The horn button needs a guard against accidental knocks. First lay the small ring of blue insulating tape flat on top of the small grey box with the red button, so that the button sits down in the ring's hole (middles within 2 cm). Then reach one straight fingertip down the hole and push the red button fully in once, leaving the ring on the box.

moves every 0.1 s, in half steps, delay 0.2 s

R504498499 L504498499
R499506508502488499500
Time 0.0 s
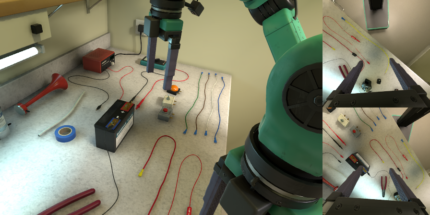C535 R506566365500600500547500412080e573519396 L530577278500600500547500412080e593530238

R492518522505470496500
R487526531505456493500
R484528534506446492500
R485528533509440492500
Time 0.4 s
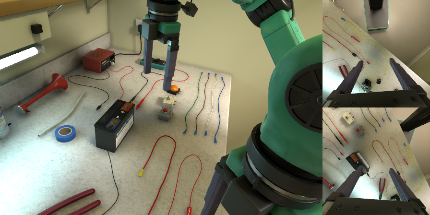C535 R505568368502600502559500419080e571520397 L531577278500600500547500412080e593530238

R487524531511438494500
R487522531510440497500e486514501
R486524530510440497500
R484522528512438498500
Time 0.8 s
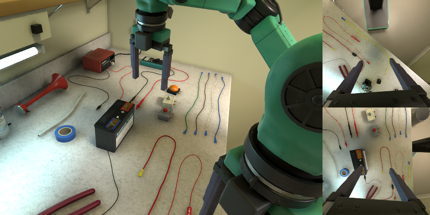C535 R501575376506599509588500453080e566526398 L530577278500600500547500412080e593529238

R483522530512438498500
R482522528513440500500
R480520526513440503500
R481518524511438504500e504518515
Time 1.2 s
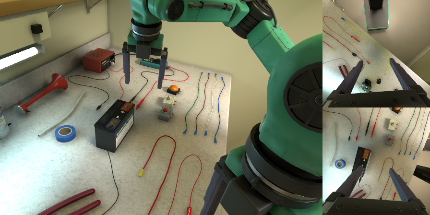C535 R496580382501598519600499496080e564529400 L531577278500600500547500412080e593530238

R478520523511438504500
R476522522512440506500
R475522520511440507500
R471522518511440507500
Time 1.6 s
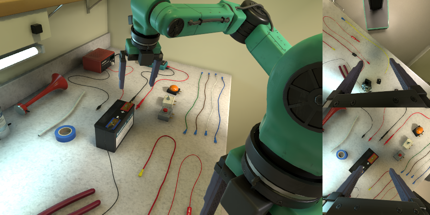C535 R491585388489596525591500541080e565534403 L531577278500600500547500412080e593529238

R470520517509438508500
R466522512508438509500
R465522508506440511500
R461524503506440511500
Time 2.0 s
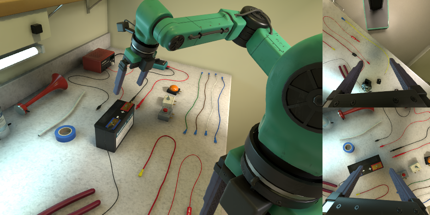C535 R484590392473594523564500577080e569538407 L530577278500600500547500412080e593529238

R455526498504440512500
R441530488503456510500
R429536476502480506500
R428540471
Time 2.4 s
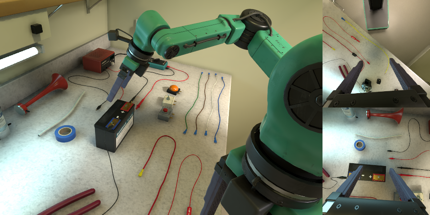C535 R474596392459590511525500597080e571540409 L531577278500600500547500412080e593529238

R441540476e431654463
R453536477498504501500e440626446 L502500499
R456526469
R453532464
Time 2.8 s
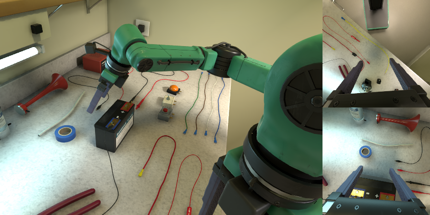C535 R461604387458590509520500598080e557564404 L530578278500600500547500412080e593529238

R440548458
R439556460
R456550474
R477532491
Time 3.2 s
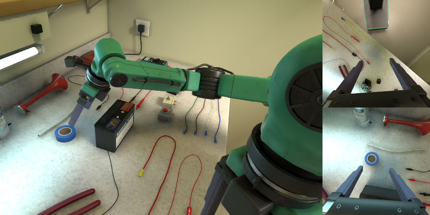C535 R448613379457590509521500598080e545577390 L531577278500600500547500412080e593530238

R497514500
hold
R506498501
R502498499500500500500
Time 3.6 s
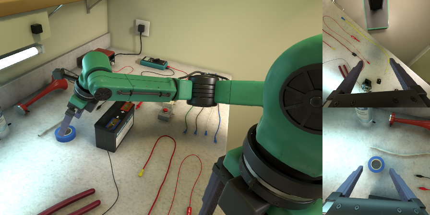C535 R442619377457590509521500598080e541579381 L530578278500600500547500412080e593529238

hold
hold
R506498501
R506498501
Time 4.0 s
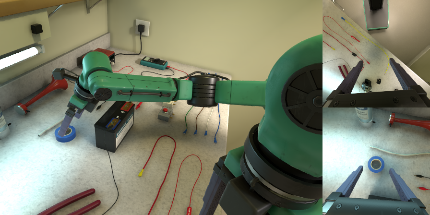C535 R442619377457590509521500598080e541579381 L530577278500600500547500412080e593530238

R498510501
R490526500
R484534500
R483536501
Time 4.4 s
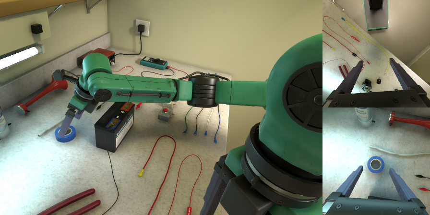C535 R442621377457590509521500598080e541579381 L531577278500600500547500412080e593530238

R488528502
R494518502501500502460
R500508503501500502460
R503500500498500501460
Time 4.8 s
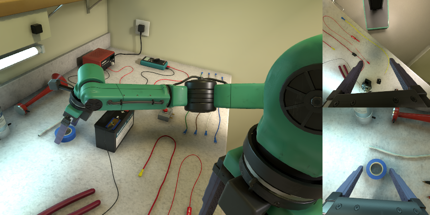C535 R438629377458590509521500598080e538580375 L530578278500600500547500412080e593530238

R504498499500500500460
R504498499500500500490
R503498497500500500490
R504498499500500500490
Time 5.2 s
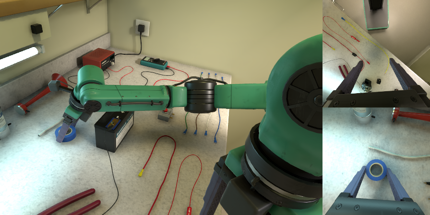C535 R437630378457590509521500598060e538580374 L531577278500600500547500412080e593530238

hold
hold
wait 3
R507498499
R507496499
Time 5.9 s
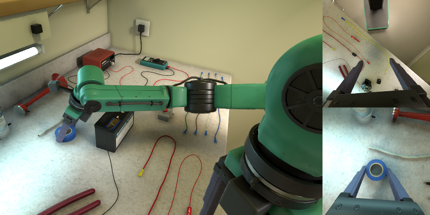C535 R437630378457590509521500598060e538580374 L530577278500600500547500412080e593530238

R507496499
hold
hold
hold
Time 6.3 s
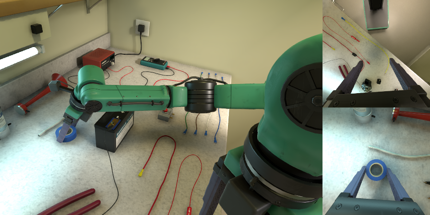C535 R438630378457590509521500598060e538580375 L530577278500600500547500412080e593530238

hold
Re500506487
hold
R508490501e501508492
R515472509e506506508
R528454518
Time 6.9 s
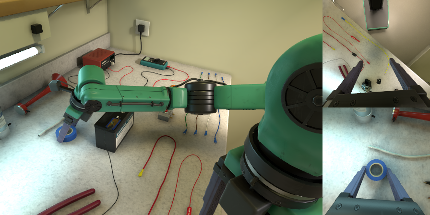C535 R438629377457590509521500598060e538581374 L530577278500600500547500412080e593529238

R543434537
R557424551
R568420561
R574424566
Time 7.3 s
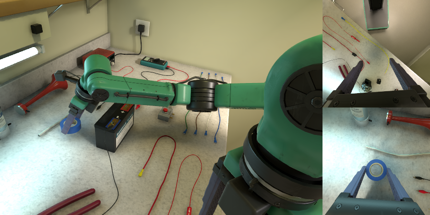C535 R441623380457590509521500598060e542582381 L530578278500600500547500412080e593530238

R580432566499500498500e555476571
R582442560e553494552
R584452553e544520529
R587464550
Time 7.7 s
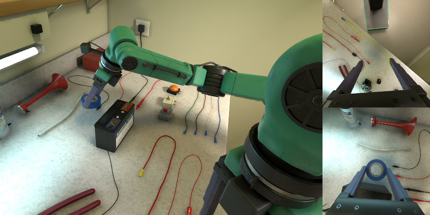C535 R457605396456589509521500598060e553578398 L530577278500600500547500412080e593530238

R599480548e549544512
R612494548e568540520
R619510542e586538523
R620526534e602534520
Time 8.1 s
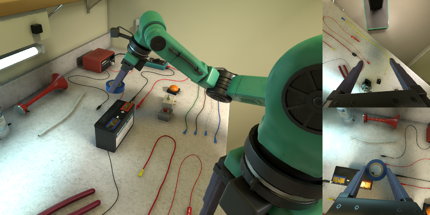C535 R475597406456589509521501598060e563586402 L530578277500600500547500412080e593530238

R617542523e615526515
R611554513e630516508
R602560508e624512494
R588560503e605518477
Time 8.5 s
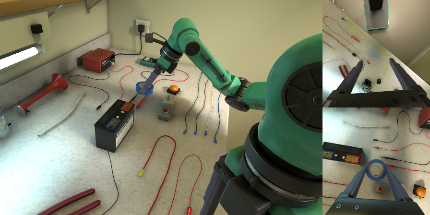C535 R500602414456589509521500598060e585594406 L531577278500600500547500412080e593530238

R562550501499500498500
R538538500
R517522499
R507508499
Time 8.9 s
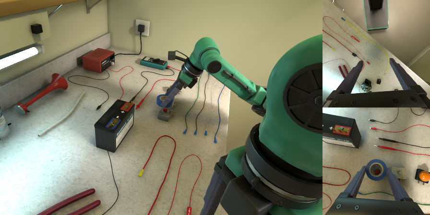C535 R518614415456589509521500598060e608598402 L531577278500600500547500412080e593530238

hold
hold
hold
hold
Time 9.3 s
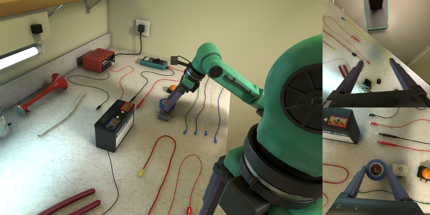C535 R520617415457590509521500598060e610599400 L530578278500600500547500412080e593530238

R502498499
R500498497
hold
hold
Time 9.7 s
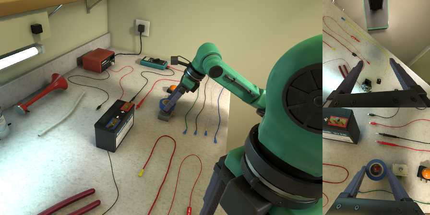C535 R520617415457590509521500598060e610599400 L530577278500600500547500412080e593530238

hold
R500508503
R498520507
R498522507
R501520502
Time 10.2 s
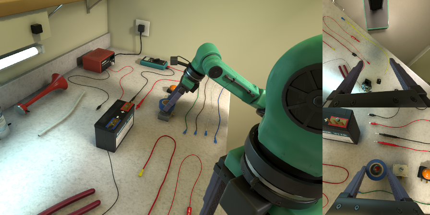C535 R519618415457590509521500598060e610599400 L530577278500600500547500412080e593530238

R502514499
R503510500500500500520
hold
R504500499
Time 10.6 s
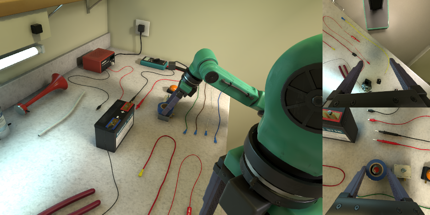C535 R518623416457590509521500598060e611599399 L530577278500600500547500412080e593530238

hold
hold
R502498499
hold
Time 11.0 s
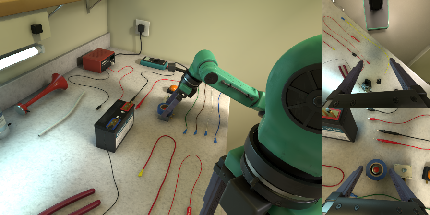C535 R519624416457590509521500598080e612599399 L530577278500600500547500412080e593530238

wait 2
R503484500
R502470499502500499500
R502464496499500486500
R501466492494500471460
R499478483492500465500e431452546
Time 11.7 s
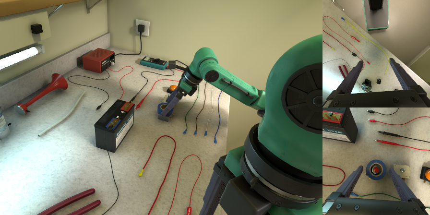C535 R518621416458590509521500598080e611599400 L530577278500600500547500412080e593530238

R497492474491500464500e439444542
R500504472491500464500e440450531
R501508476493500467500
R501510486496500480500
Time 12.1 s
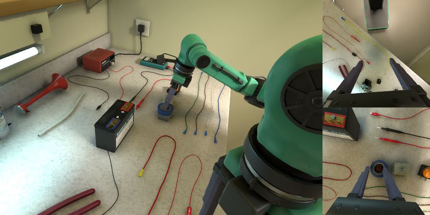C535 R518617413480598504521500598040e598589409 L530578278500600500547500412080e593530238

R502512496
R504516499
R504520499
R503520500
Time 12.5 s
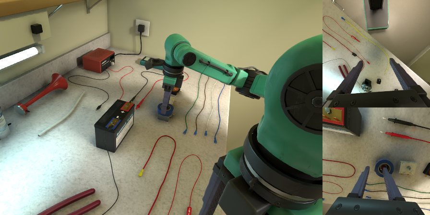C535 R517619409496600501521500598040e590585411 L530578278500600500547500412080e593530238

R503518500500500500500
R502516499
R502512499
R502510499
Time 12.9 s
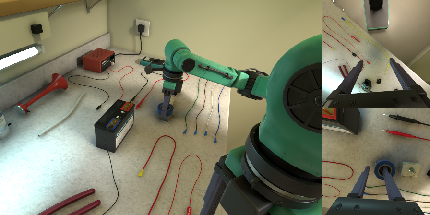C535 R518624410496600501521500598040e591585411 L531577278500600500547500412080e593530238

hold
hold
R502480499
R503450497496500501500
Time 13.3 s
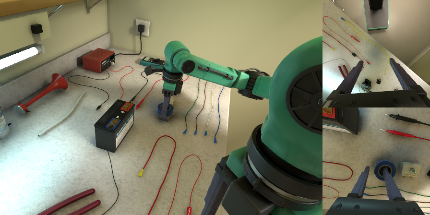C535 R518624410496600502521499598040e591585411 L531577277500600500547500412080e593530238

R508426494
R518418488498500501540e493468511
R540426473e518450519
R557442462e537454517
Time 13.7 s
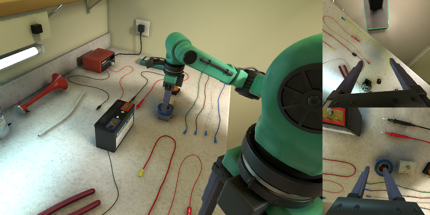C535 R518616409496600500521501598040e589585411 L530578278501600500547500412080e593530238

R553460464e537466511
R541472472e525476505 L503498500
R523486484e513486503
hold
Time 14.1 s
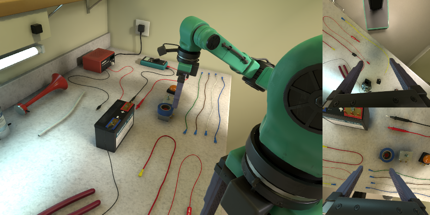C535 R527603403495600501521500598080e596576414 L531577277500600500547500412080e593530238

hold
hold
hold
hold
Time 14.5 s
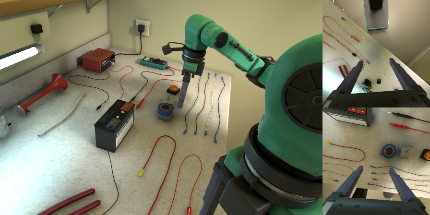C535 R529602401496600500521501598080e598575415 L530577278500600500547500412080e593530238

hold
hold
hold
hold
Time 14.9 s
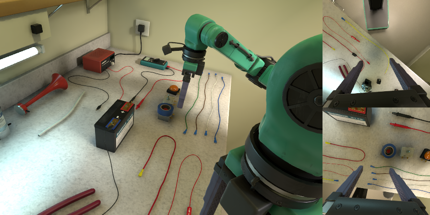C535 R530601401496600500521501598080e598575415 L531577278500600500547500412080e593530238

hold
hold
hold
hold
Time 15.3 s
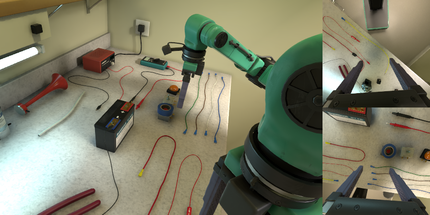C535 R529602401496600500521501598080e598575415 L530577278500600500547500412080e593530238

hold
hold
hold
hold
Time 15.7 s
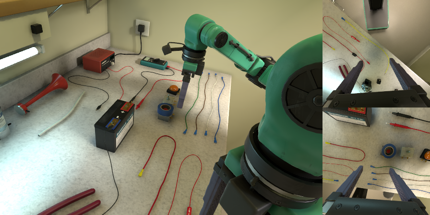C535 R529601401496600500521501598080e598575415 L530577278500600500547500412080e593530238

done
